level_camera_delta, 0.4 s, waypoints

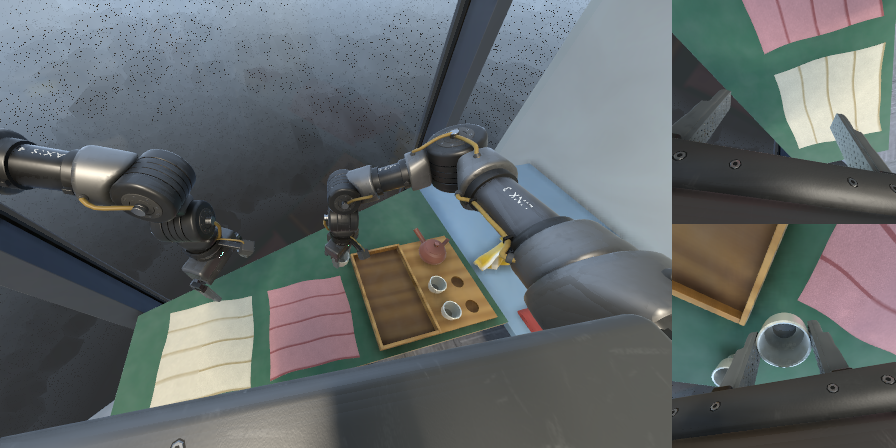R 19 646 358, 0 100 0, -59 0 -81, 51. L -258 510 237, 0 100 0, -30 0 -95, 110. Base. Camera 731, 0 79 61, 100 0 0

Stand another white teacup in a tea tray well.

R640476455499500500494 L501499500500500500500 B500500500
